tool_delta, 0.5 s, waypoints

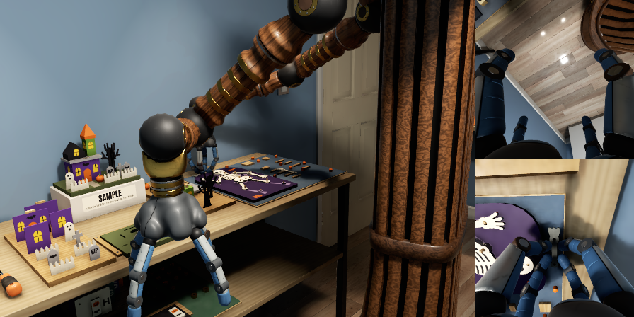R -176 529 1811, 0 100 0, 7 0 100, 24, tips 0 -22 179, 22 0 179, 0 22 179, -22 0 179. L -136 432 729, 0 100 0, 53 0 85, 195, tips 0 110 179, 110 0 179, 0 -110 179, -110 0 179. Base. Camera 559, -1 26 97, 100 4 0

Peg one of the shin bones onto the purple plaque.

R500500504500500500490t500505500i494500500m500495500r505500500 L500500500500500500500 B500500500
